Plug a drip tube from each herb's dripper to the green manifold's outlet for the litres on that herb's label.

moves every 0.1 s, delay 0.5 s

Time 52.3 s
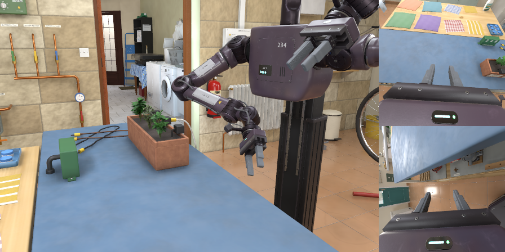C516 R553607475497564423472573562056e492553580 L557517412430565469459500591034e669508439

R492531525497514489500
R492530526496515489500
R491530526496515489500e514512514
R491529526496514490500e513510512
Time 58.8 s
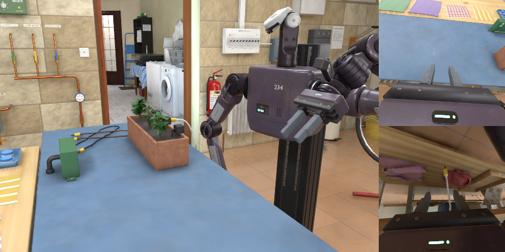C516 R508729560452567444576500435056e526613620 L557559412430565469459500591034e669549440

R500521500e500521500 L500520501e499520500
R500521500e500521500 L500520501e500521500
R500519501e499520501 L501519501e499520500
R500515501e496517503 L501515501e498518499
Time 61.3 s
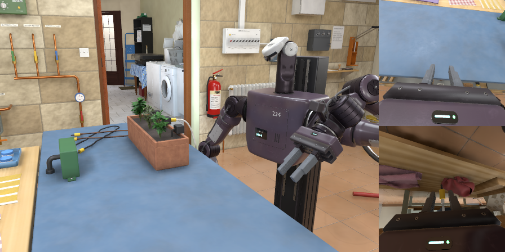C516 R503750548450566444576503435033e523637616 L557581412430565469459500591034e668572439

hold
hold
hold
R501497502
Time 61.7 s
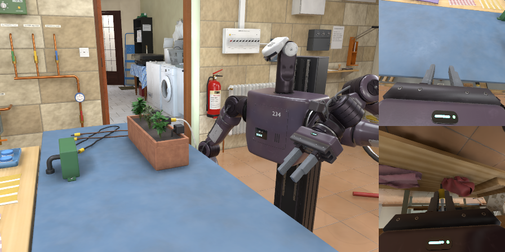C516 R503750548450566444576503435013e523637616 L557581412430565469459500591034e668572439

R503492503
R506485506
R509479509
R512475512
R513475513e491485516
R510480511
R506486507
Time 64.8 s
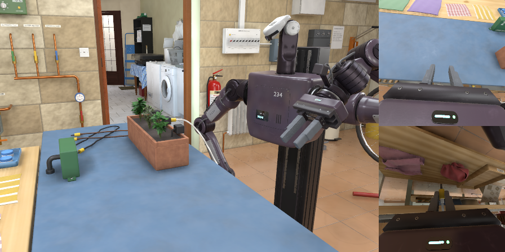C516 R510712555450566444576503435013e518605628 L557558413430565469459500591034e668548439

R500479500e500480500 L500478501e500479500
R501480500e500480500 L501480501e500480500
R501479501e500480500 L501479501e500480500
R500479501e500480500 L501479501e499479500
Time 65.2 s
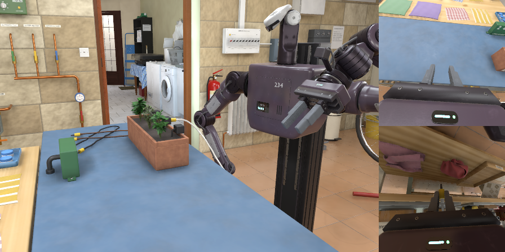C516 R510703555450566444576503435013e518596628 L557549412430565469459500591034e668540439

R500479501e500480500 L500479501e499479500
R500480500e500480499 L500480501e500480500
R500480500e500480499 L501479501e500479500
R500480500e500480499 L501479502e500479500
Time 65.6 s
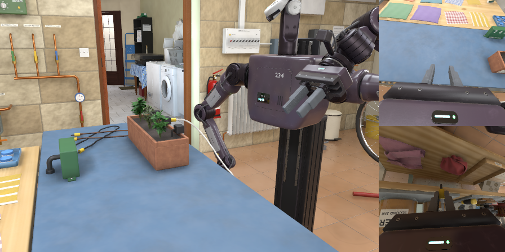C516 R511694555450566444576503435013e518587628 L557540412430565469459500591034e668531439

R500479501e500480500 L500479502e500479500
R500479501e500480500 L500479501e499479500
R500480500e500480500 L501479501e500480500
R501483500e501482498 L501482501e500482500
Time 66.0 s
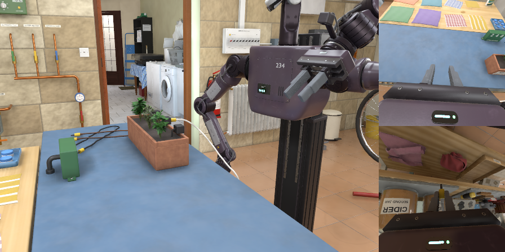C516 R510685555450566444576503435013e518578628 L557531412430565469459500591034e668521439

R501487501e502485497 L501486501e501484501
R500491501e502490498 L501492501e501489500
L500495501
hold
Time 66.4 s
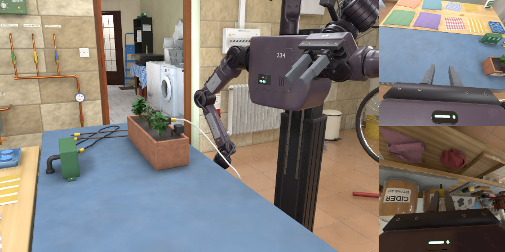C516 R510676555450566444576503435013e518569628 L557522413430565469459500591034e668513439

hold
hold
hold
R501498501501498501500
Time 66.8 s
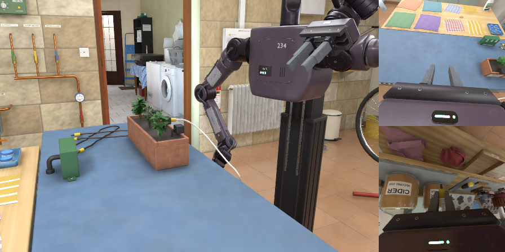C516 R510671555449566444576503435013e518564627 L557517412430565469459500591034e668508439

R502497502501496503500
R503495504502493505500
R503493505504490506500
R504492505505487508500
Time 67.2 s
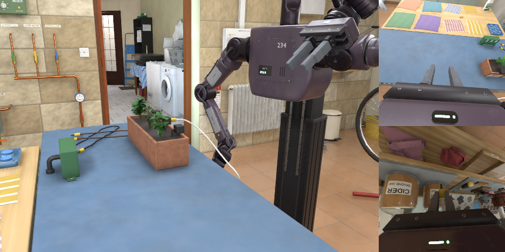C516 R510671555450566444576503435013e518564627 L557517412430565469459500591034e668508439

R505491505505485510500
R505490504504485510500
R505490503504486510500
R506489502504486511500
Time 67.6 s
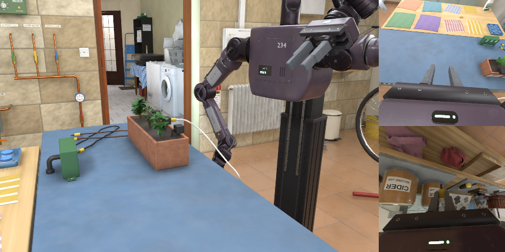C516 R511669557451565442582511444013e517563628 L557517412430565469459500591034e668508439

R505489502504486511500
R506488501504486511500
R507487499503486511500
R506487499503486512500e493495499
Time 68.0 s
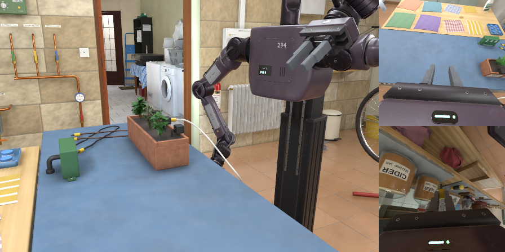C516 R513665558455563436589527464013e515560630 L557517412430565469459500591034e668508439

R506487497502487512500
R507487497502487512500
R507486497502487512500
R507485496501487512500
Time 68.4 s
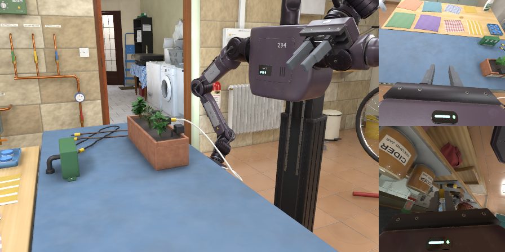C516 R516660558459559431589544486013e513557631 L557517412430565469459500591034e668508439

R508484494501486513500
R508484493501487513500
R507484493500487513500
R507483492500487513500
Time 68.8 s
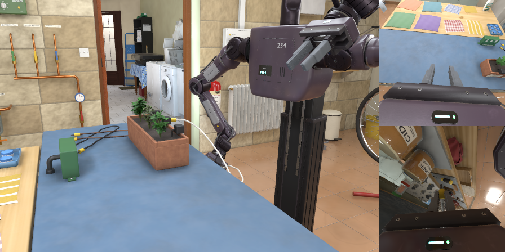C516 R519655557463555425580560506013e511555631 L557517412430565469459500591034e668508439

R508482491500488513500
R509482490499488514500
R509482488499488514500
R509481487499488514500
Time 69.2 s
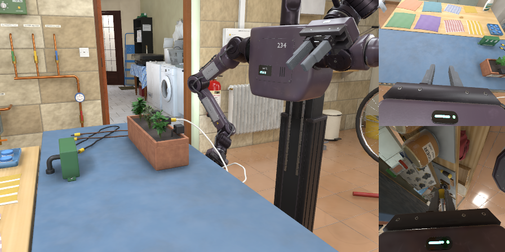C516 R522648554469549419563575521013e509552632 L557517412430565469459500591034e668508439

R508480486498488514500
R508479485497489514500e493495496
R509479484497489514500
R509478482497489514500
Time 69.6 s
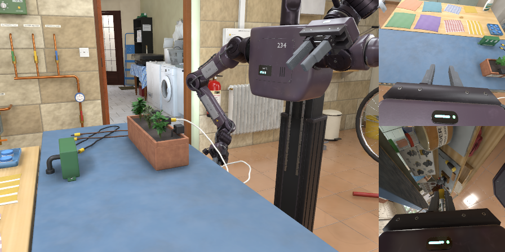C516 R526640549475543414541586531013e507550632 L557517412430565469459500591034e668508439

R509477481497489514500
R509475478496490515500
R509475476496490515500
R509474474495490515500
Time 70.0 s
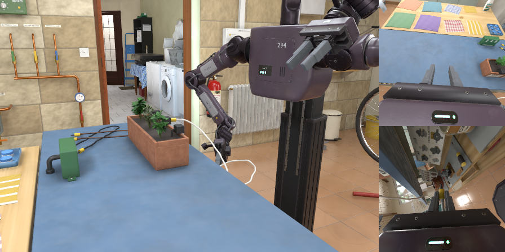C516 R529631542482536408516593533013e505547631 L557517412430565469459500591034e668508439

R508472472495491515500
R508470468495492515500e490499488
R507469465495492515500
R505469463495492514500
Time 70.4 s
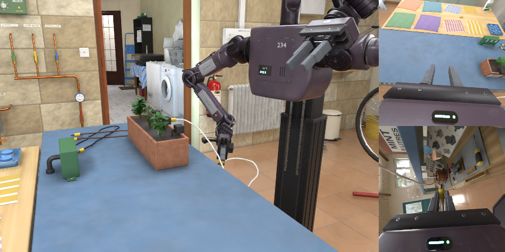C516 R533620532489528405489595529013e502546630 L557517412430565469459500591034e668508439

R503468461494494514500
R502469459495495513500
R499469458496497512500
R496470457497498511500
